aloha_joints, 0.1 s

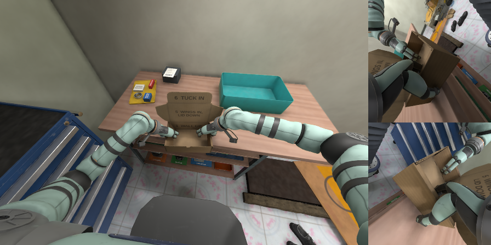R joints 65 46 -74 96 90 -51 -25, 480 -63 819, 26 -7 -96, -6 99 -9, 53, tips 13 8 104, 18 76 105, 4 71 105. L joints 25 34 -25 110 79 -83 -28, 450 128 823, 32 4 -95, -7 100 1, 28, tips 13 -21 104, 17 -60 105, 4 -61 105. Torso joints 251. Base. Head 6 46. Camera 130 10 1370, 61 8 -79, 11 -99 -1
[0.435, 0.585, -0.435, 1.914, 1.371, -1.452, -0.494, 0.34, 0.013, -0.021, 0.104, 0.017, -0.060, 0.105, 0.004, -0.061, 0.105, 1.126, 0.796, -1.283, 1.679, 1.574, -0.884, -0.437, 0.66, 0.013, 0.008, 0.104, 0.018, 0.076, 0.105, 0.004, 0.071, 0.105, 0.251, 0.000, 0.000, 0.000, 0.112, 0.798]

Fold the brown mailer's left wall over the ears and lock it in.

[0.424, 0.586, -0.435, 1.924, 1.332, -1.440, -0.512, 0.12, 0.014, -0.026, 0.103, 0.017, -0.055, 0.104, 0.004, -0.058, 0.105, 1.127, 0.783, -1.299, 1.659, 1.551, -0.897, -0.426, 0.48, 0.013, 0.008, 0.104, 0.019, 0.062, 0.106, 0.004, 0.070, 0.105, 0.250, 0.000, 0.000, 0.000, 0.111, 0.798]
